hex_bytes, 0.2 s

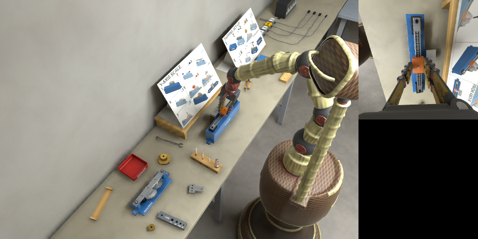R 167 1331 1235, -13 98 11, -80 -17 57, 33. Base. Camera 1472, -5 75 66, 100 7 0

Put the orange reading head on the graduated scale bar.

7EE800804800800800D4A800800800
